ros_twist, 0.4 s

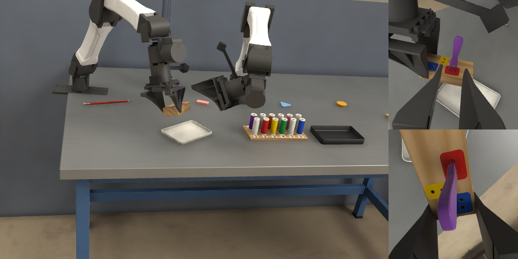R 419 18 110, 28 19 -94, 41 86 30, 50. L 384 88 177, -21 -85 -48, -89 37 -28, 28. Camera 1675 -85 690, -88 12 -45, 8 99 11

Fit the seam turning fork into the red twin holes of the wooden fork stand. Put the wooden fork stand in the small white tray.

right_twist: {linear: {x: -0.024, y: 0.042, z: -0.048}, angular: {x: -0.08, y: 0.33, z: -0.41}}
right_gripper: {position: 0.040}
left_twist: {linear: {x: 0.049, y: 0.138, z: -0.003}, angular: {x: 0.05, y: -0.18, z: 0.39}}
left_gripper: {position: 0.028}
